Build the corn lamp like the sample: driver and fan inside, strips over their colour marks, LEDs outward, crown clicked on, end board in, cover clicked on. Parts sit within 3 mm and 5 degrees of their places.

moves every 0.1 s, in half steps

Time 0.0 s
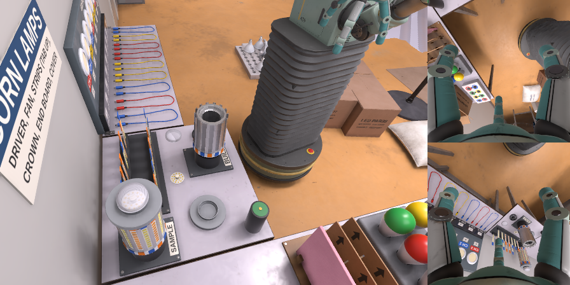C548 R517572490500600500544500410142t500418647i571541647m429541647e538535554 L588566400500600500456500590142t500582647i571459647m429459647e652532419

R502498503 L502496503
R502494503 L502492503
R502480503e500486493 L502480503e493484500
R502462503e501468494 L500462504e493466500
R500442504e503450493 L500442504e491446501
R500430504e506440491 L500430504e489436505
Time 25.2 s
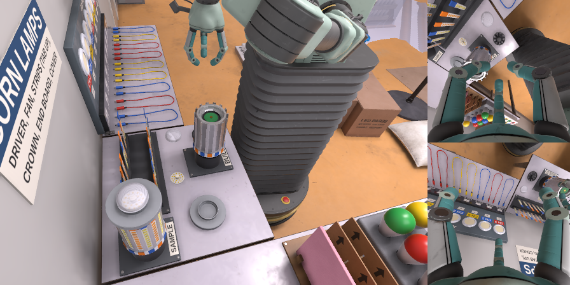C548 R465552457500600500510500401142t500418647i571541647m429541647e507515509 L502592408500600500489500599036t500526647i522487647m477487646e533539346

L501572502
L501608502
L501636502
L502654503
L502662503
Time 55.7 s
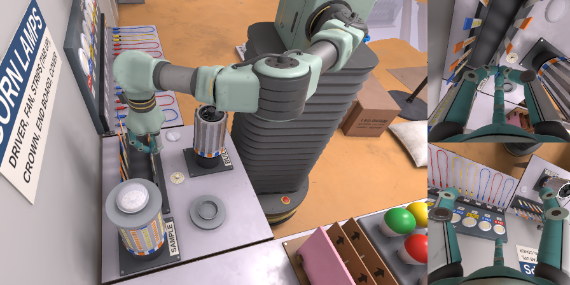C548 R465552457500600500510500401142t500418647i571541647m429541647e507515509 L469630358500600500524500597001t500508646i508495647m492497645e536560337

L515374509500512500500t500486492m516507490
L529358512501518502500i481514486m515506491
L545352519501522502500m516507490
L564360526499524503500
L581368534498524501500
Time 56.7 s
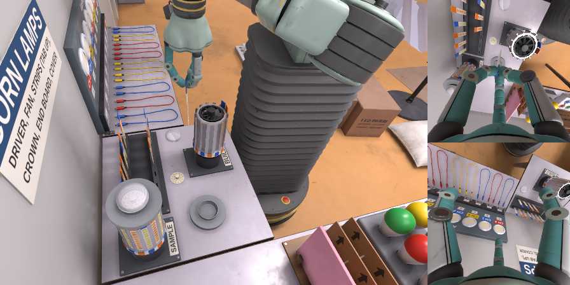C548 R465552457500600500510500401142t500418647i571541647m429541647e507515509 L495582369497600501550501586000t500507646i507495647m493498645e556537332

L629438553500524500500
L618456551502522499500
L602474544502518499500
L573498532502512499500
L546514520
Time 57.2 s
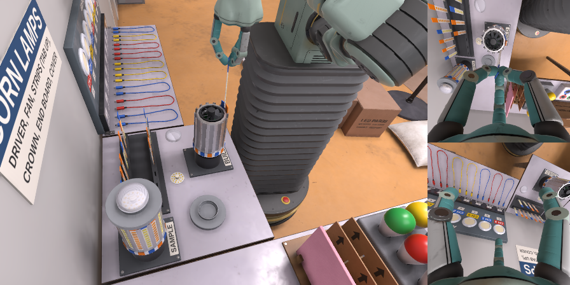C548 R465552457500600500510500401142t500418647i571541647m429541647e507515509 L518574378496600501562501578000t500507646i507495647m493498645e567535329

L524520511
L511514507500502500500
L505506504
L502502503i482515486
hold
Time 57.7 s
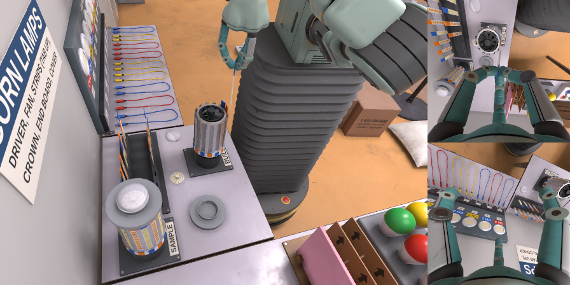C548 R465552457500600500510500401142t500418647i571541647m429541647e507515509 L521577379496600502563501577000t500507646i507495647m493498645e567537328

hold
hold
L504500502499506503500
L504502502500510507500
L505502504500510507500
L502504503
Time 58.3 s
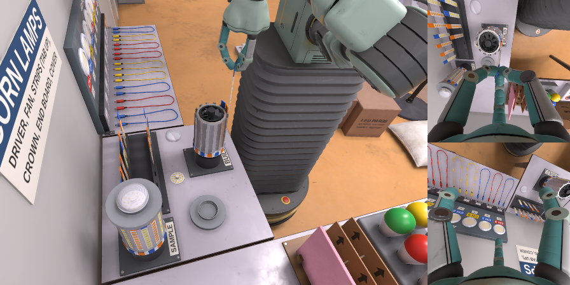C548 R465552457500600500510500401142t500418647i571541647m429541647e507515509 L521578379494600502566503575000t500507646i507495647m493498645e568538327

L502510503
L502520503
L502530503
L502538503
L504546502
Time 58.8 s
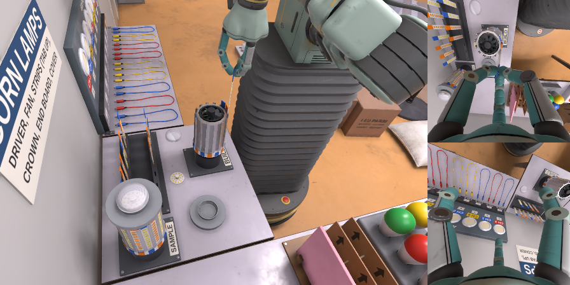C548 R465552457500600500510500401142t500418647i571541647m429541647e507515509 L521582380493600502567503574000t500507646i507495647m493498645e568540326

L504556502
L504572502
L502586503
L501594502
L502594503
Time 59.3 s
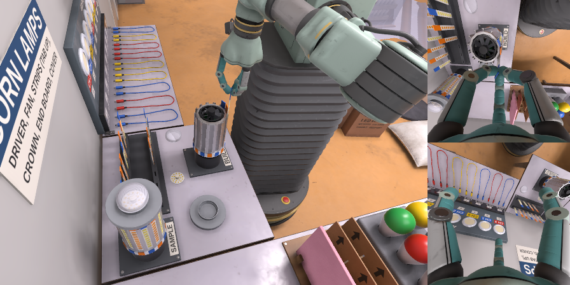C548 R465552457500600500510500401142t500418647i571541647m429541647e507515509 L521598380493600502567503574000t500507646i507495647m493498645e567548324

L502586503e497532492
L504574502
L502552503
L504536502
L501518502
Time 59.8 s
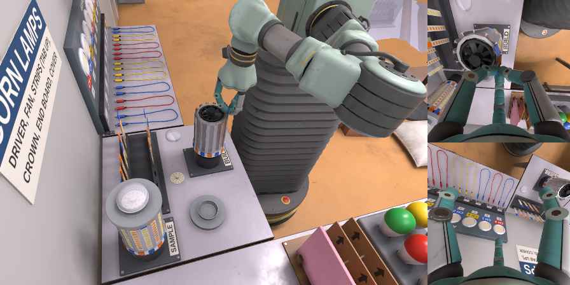C548 R465552457500600500510500401142t500418647i571541647m429541647e507515509 L521612380493600502567503574000t500507646i507495647m493498644e567553323

L503510501
hold
hold
hold
hold
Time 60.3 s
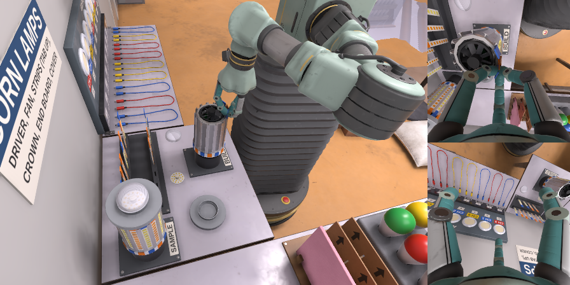C548 R465552457500600500510500401142t500418647i571541647m429541647e507515509 L521614380493600502567503574000t500507646i507495647m494498644e567554322

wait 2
L502498503t500489494i483513487m514506491
Lt500495497i492507495m507503496
Lt500501500i501500500m499500500
Lt500502500i502499500m499499500
Lt500503500i502499500m498498500
Lt500503500i503498500m497498500
L501498502t500507500i507497499m494496500
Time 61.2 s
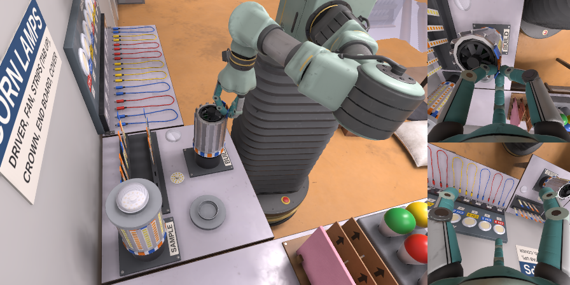C548 R465552457500600500510500401142t500418647i571541647m429541647e507515509 L521614380493600502567503574006t500511646i510493647m491497645e567554322

Lm494495501
Li504498500
L502494503t500503500
L504486502m499498501
L501474502m499499501
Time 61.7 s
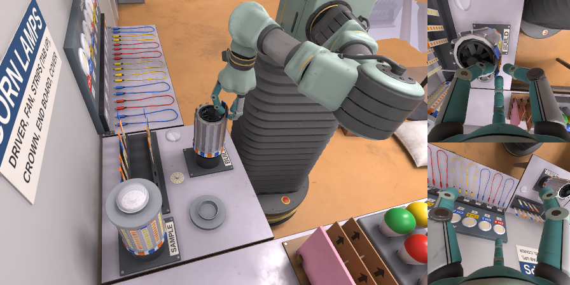C548 R465552457500600500510500401142t500418647i571541647m429541647e507515509 L521614380493600502567503574019t500518646i516491647m485492646e567554322

L496454500m499499501
L480446498500496500500
L445454492499488498500
L408478485498478497500
L372508477500470496500
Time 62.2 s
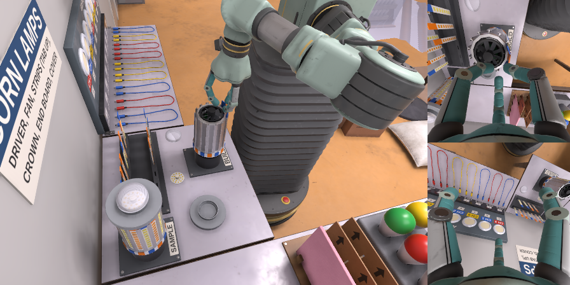C548 R465552457500600500510500401142t500418647i571541647m429541647e507515509 L514606378494600502563503578020t500518646i516491647m485491647e563550324

L354532472500464496500
L347550472500462496500
L349560470500462496500
L352570473500462496500
L362576474498462497500
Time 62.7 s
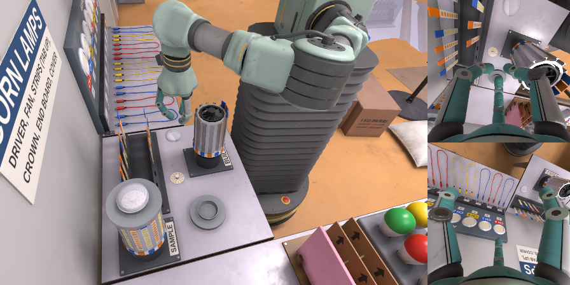C548 R465552457500600500510500401142t500418647i571541647m429541647e507515509 L484615372498600501541500591020t500518646i516491647m485491647e544551333

L383582477498466497500
L411584483499472498500
L447576491500482500500
L475562497
L493540500499496503500
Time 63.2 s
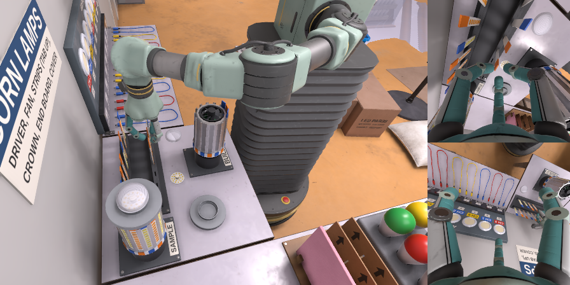C548 R464552457500600500510500401142t500418647i571541647m429541647e507515509 L466632368501600500525499597020t500518646i516491647m485491647e530560341

L501520502
L501508502
hold
hold
hold
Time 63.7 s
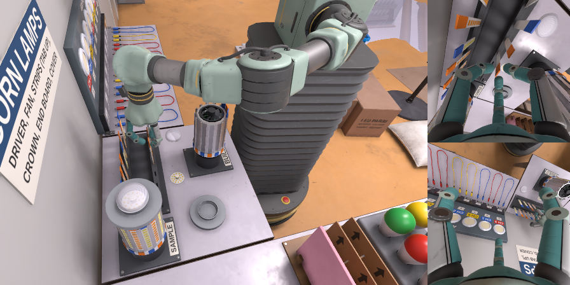C548 R465552457500600500510500401142t500418647i571541647m429541647e507515509 L465635368500600500524500597020t500518646i516491647m485491647e530562341

hold
L504498502t500499501i498501500m501501500
Lt500496501i495503500m504502500
L504500502t500496500
L504498502t500494500i495503500m504502500
Lt500494500i495503500m505503500
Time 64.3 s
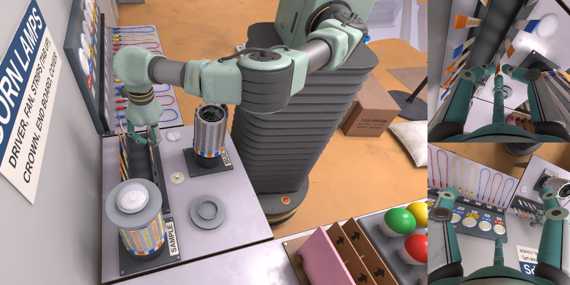C548 R465552457500600500510500401142t500418647i571541647m429541647e507515509 L466635368500600500524500597012t500514647i511493647m488493647e530562341

Lt500495500i495503500
L502488503t500494500i495503500m505503500
L502474503t500498499i498502498m502501499
L502448503t500493496i491506494m508504495
L504420502500496500500t500489493i483511488m514507490
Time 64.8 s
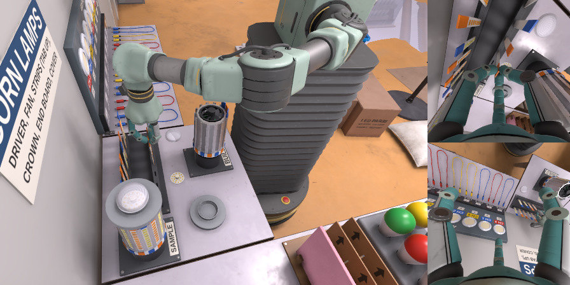C548 R465552457500600500510500401142t500418647i571541647m429541647e507515509 L466632368500600500524500597003t500509647i509494647m492496646e530560341

L510386505500484500500t500486491i479513485m518509488
L521360510498468501500m517507489
L537344521499456503500t500487493m516506490e529414501
L554342530499448503500t500488493i481513486m516508489e535414499
L575350540499446503500e543422494
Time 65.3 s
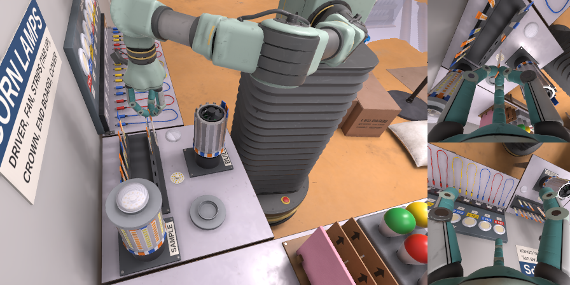C548 R465552457500600500510500401142t500418647i571541647m429541647e507515509 L470606371498600500503500600000t500507645i507495647m493498645e535546341

L591362546498446501500
L606378556498446501500
L618392560498446501500
L627406566498444501500
L631420568498446501500
